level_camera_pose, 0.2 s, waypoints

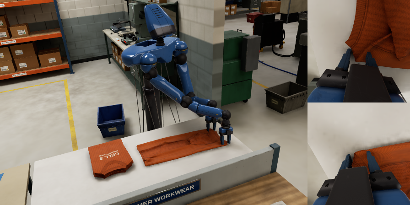R 460 1203 1628, -2 98 -20, -96 -8 -28, 48. L 388 1204 1828, -6 99 -13, -96 -9 -28, 47. Base. Camera 2022, -4 45 89, 100 8 0
R615801657498598480404492472048 L597801707494599487404491472047 B500500500

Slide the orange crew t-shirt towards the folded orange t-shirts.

R615802657498598480404493472048 L597803707
